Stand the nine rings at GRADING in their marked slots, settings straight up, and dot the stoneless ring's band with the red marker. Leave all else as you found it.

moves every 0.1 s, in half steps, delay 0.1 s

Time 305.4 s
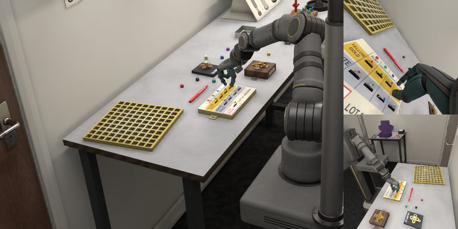C530 R520738704508599512420499560006t512526604i513552605m505537562e574660620

R372498542481486510500
R388498540485486510500
R409500531489488507500
R440500521493492507500
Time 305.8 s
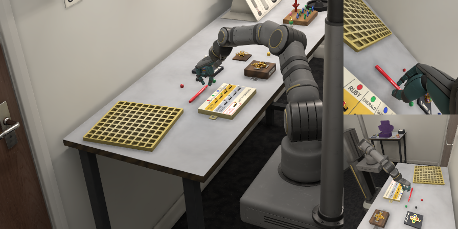C530 R501738709502600502417501555006t512526604i513552605m505537562e562672629

hold
R489500505498498502500
hold
hold
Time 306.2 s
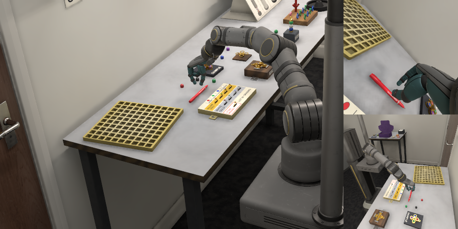C530 R496738711500600500415500553006t512526604i513552605m505537562e556679631

R500498500
hold
Rt500496501i500506501m500500503
Rt500485502i499517502m499504518
Rt500472501i501526501m498523536
Rt500469498i505529498m497544537
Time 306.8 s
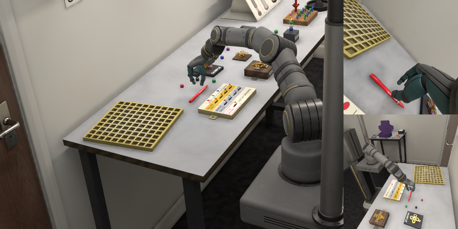C530 R496738711500600500415500553013t512522605i513559606m505536568e555679631

Rt501476497i505520497m498544523
Ri504511498m500530508
Rm501516501
hold
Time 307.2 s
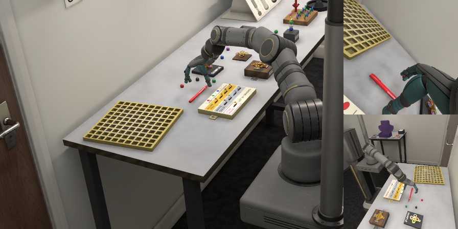C530 R496738711500600500415500553081t513490603i517589604m503584606e555679631

hold
Rm500501499
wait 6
R500510498t500506501i500494500m500494500
R500520498t500511501i500489500m500488500
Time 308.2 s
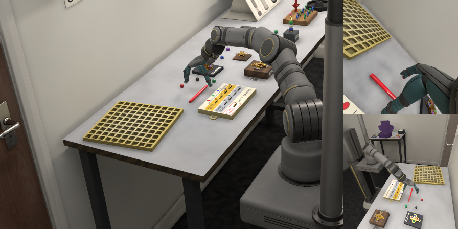C530 R496738711500600500415500553081t513489603i518588605m503589605e555679631

R500530498t500513501i500488500m500488500
R500534498t499513500i500489500m500488500
R498536498t499513500i500487500m500488500
R498536498502498500500t500513500i500488500m500488500
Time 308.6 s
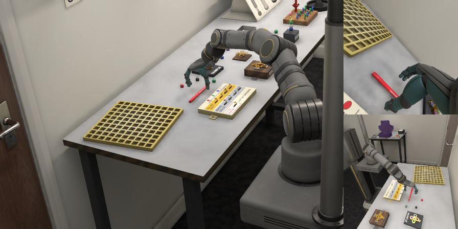C530 R496741711500600500415500553060t513503604i518574605m503576605e556680632

R498532498t500512500i500488500m500488500
R500526498t500511500i500490500m500488500
R500516498t500509500i500495500m500495500
Rt500503500i500496500m500495500
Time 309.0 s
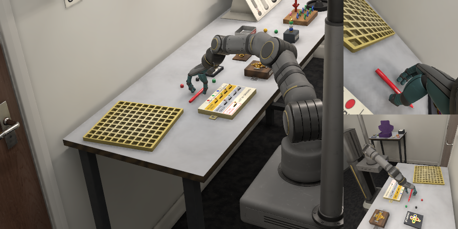C530 R495746711500600500415500552031t513517605i518559605m503561605e556682632

R500504500t500503500m500497500
Rt500500499m500499500
Rt500501500i500498500m500499500
Ri500499500
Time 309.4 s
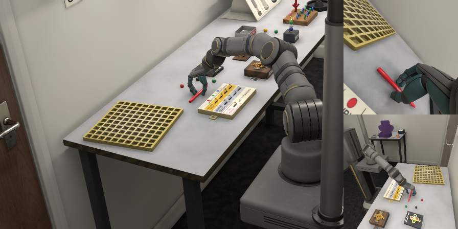C530 R495748711500600501415500552022t513522604i518555605m503557605e556682633

Rt500503500i500498500m500499500
Rt500504500i500495500m500495500
Rt500505500i500495500
Rt500504500i500494500m500495500
Rt500504500i500494500m500495500
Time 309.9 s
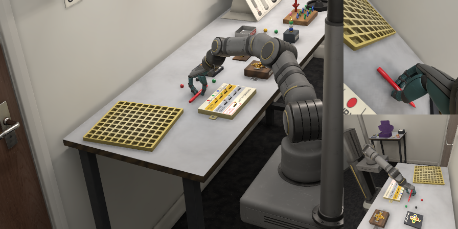C530 R495748711500600501415500552014t513525604i518551606m503553605e556683633

Rt500504500i500494500m500495500
Rt500499500i500498500m500495500
Rt500499500i500499499m500495500
Rt500504499i500495498m500499499
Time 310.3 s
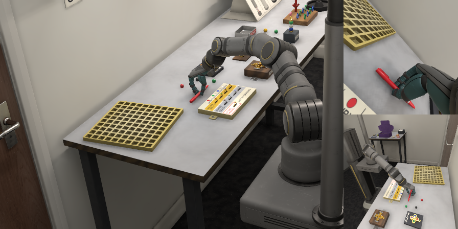C530 R495748711500600501415500552008t513527605i518547606m503547606e556682633

Rt501510498i500493498
Rt501514496i499492497m500499498
Ri499492498
Rt501511497i499492497m500497499
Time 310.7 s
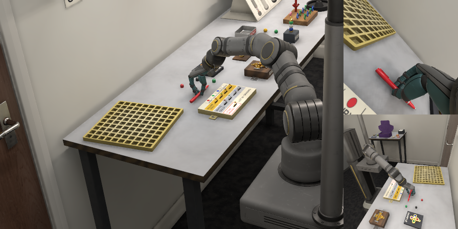C530 R496748711500600501415500552006t513528605i518546606m503547605e556682633

hold
hold
R500492500
R500484500
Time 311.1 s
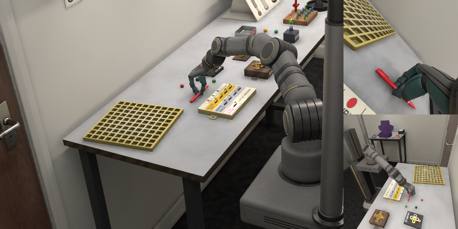C530 R495748711500600501415500552005t513528605i518546606m503547605e556682633

R500472500
R500460498
R505442489496500502500
R513426472491500505500
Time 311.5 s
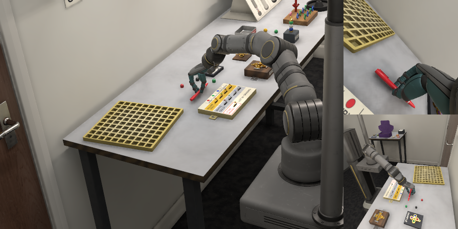C530 R496745711500600501415500552005t512528605i518545606m503547605e556681632

R527426442479500513500
R543436410470500518500
R555450386462500523500
R561460374459500525500e609438454
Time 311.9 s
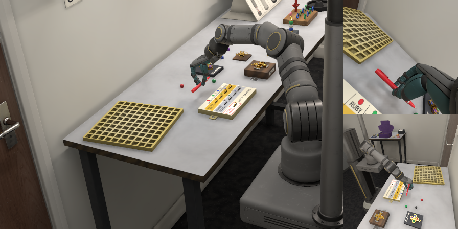C530 R498735704496600493415500552005t512528605i518545606m503547605e562673629

R563466369457500527500e609448448
R562468367455498528500
R560470368455498528500
R559474372455498526500
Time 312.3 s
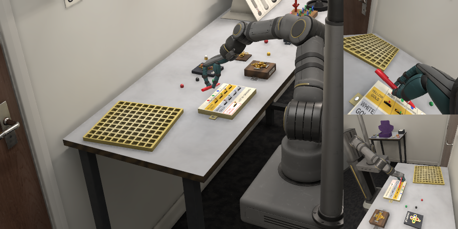C530 R507729685483595473415500553005t512528605i518545606m503547605e578663622

R551492389459498523500
R542510412464500521500
R525526444474500517500
R512534470481500512500
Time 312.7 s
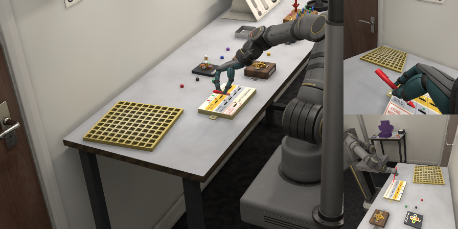C530 R515726667472584454415500552005t512528605i518545606m503547605e589660614

R504528487
hold
hold
hold
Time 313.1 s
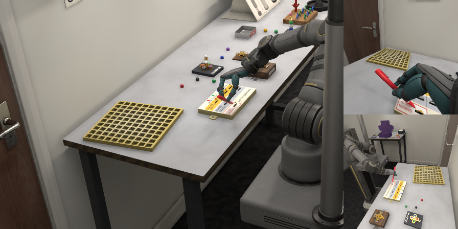C530 R517730663468579448415500552005t512528605i518545606m503547605e593663615

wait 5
R500502502
R500502504
R501504506
hold
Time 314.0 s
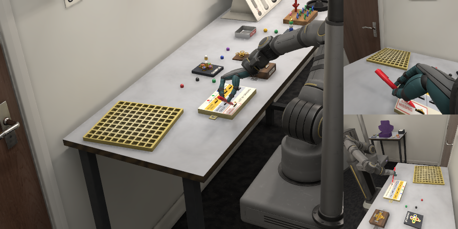C530 R517731663468579447415500552005t512528605i518545606m503547605e593664615

hold
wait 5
R500500502
R500500504
hold
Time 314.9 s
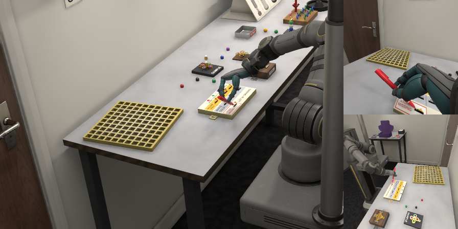C530 R517731664468579447415500552005t512528605i518545606m503547605e593664616

R500502504
R500502504
R500502504
hold
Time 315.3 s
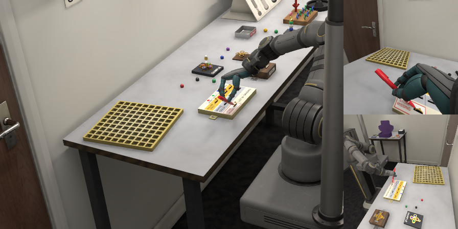C530 R518732665468579447415500552005t512528605i518545606m503547605e593665616

hold
R498496496
R493490493
R485474494506500497500
R476462499511500493500
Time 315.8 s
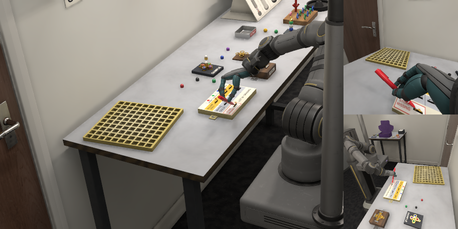C530 R518731664468579447415500552005t512528605i518545606m503547605e593664616

R464470517522500485500
R452490534534500478500
R444510549541500473500t502512496
R440522556545500472500
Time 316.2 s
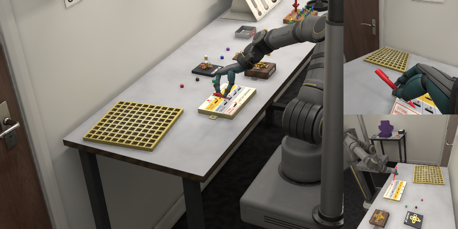C530 R514727666472585454415500552005t512528605i518545606m503547605e589660614

R442526555545500472500
R448524551543500475500
R462518537532500482500
hold
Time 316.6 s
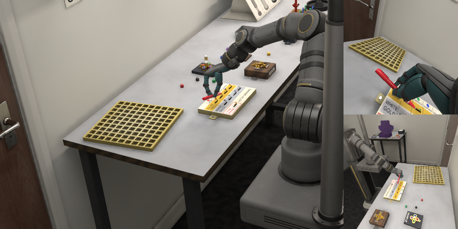C530 R506731674485596475415501552005t513529605i518546606m503547605e579657617

hold
hold
hold
hold
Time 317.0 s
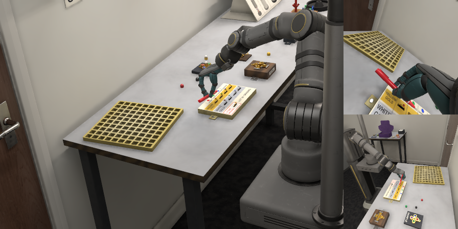C530 R503733677489598483415500552005t513529605i518546606m503547605e575657617

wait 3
R493500527503500496500
R485502556509502493500
R475502594515502490500
R469504621521504487500
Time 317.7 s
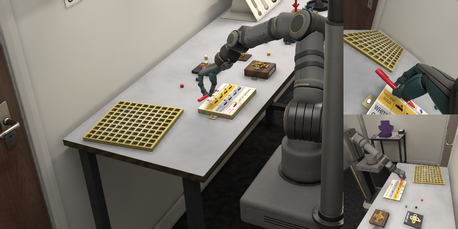C530 R502733680491598484415500552005t513529605i518546606m503547605e574658618

R465506637522504485500
R465512641524504485500
R470534621522504485500
R477558591
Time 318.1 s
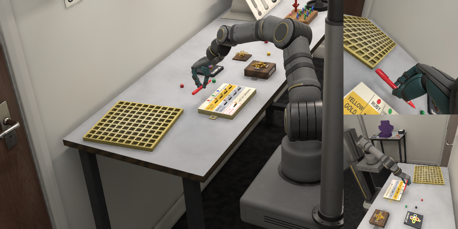C530 R497734702498600496416500554005t513529605i518546606m503547605e560671628

R486570554511502493500
R493570529
R497554512
R499540504
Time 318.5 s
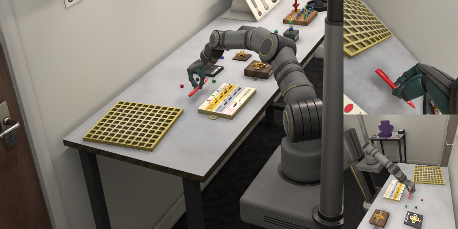C530 R495742711501600501416501555005t513529605i518546606m503547605e555679631

hold
hold
R500504500
hold
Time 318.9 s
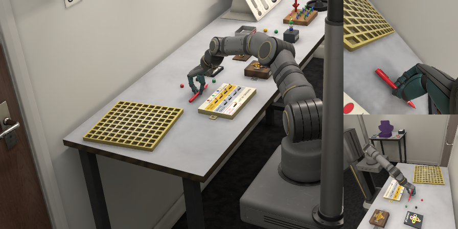C530 R495747711502600502416501555005t513529605i518546606m503547605e554681632

hold
hold
Rt501506499i500496499m500499500
Rt501500500i500499500m500499500
Rt500499500i500501500m500501500
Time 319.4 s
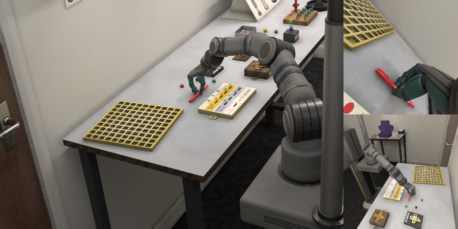C530 R495747711502600502416500555006t513528605i518546606m503547606e554681632

Rt500499500i500501500m500502500
Rt500498500i500502500m500503500
Rt500498500i500503500m500503500
Rt500494499i500509499m500507499
